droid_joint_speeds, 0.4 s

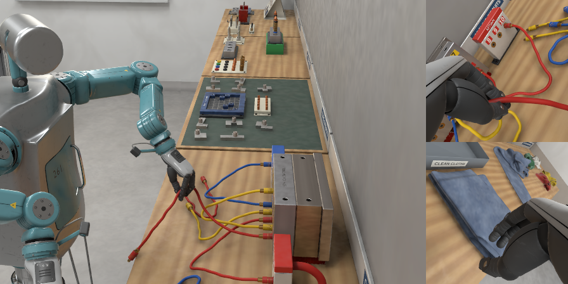R joints 41 114 -55 141 55 -79 114, 273 -505 238, 0 0 -100, 34 -94 0, 27, tips 15 26 124, 21 68 125, 4 68 125. L joints 90 52 -104 130 43 -61 67, 415 143 175, 0 0 -100, -91 41 0, 0, tips 14 -46 123, 22 -49 125, 4 -44 124. Torso joints 402. Base. Camera 637 -1319 981, -8 91 -40, 100 9 0

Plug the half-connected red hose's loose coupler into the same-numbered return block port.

[0.00, 0.00, 0.00, 0.00, 0.00, 0.00, 0.00, 0.71, 0.000, 0.000, 0.000, 0.000, 0.000, 0.000, 0.000, 0.000, 0.000, 0.02, -0.05, 0.08, -0.04, 0.04, -0.19, 0.19, 1.00, 0.000, 0.000, 0.000, 0.000, 0.000, 0.000, 0.000, 0.000, 0.000, 0.000, 0.000, 0.000, 0.000]
